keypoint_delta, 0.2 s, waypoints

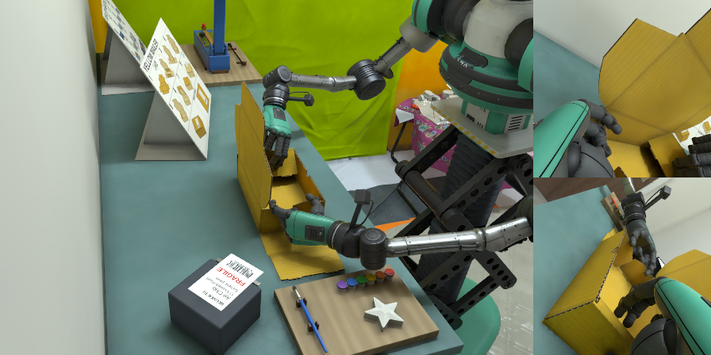R 36 637 1015, -29 91 -30, 30 -21 -93, 38, tips 14 18 124, 23 74 125, 6 69 125, -10 40 64, -22 39 58. L 82 623 827, -22 17 96, 97 0 22, 44, tips 21 -7 123, 15 -88 124, 6 -44 74, -10 -41 66, -21 -39 59. Base. Camera 689, 2 56 83, 100 -4 0

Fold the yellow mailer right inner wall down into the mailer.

R505504489494496520485511534t502505500i500497500m500496500r500500500l501500499 L500507500496499498505500500t495499500i498500500m500500501r500500500l499500500 B500500500
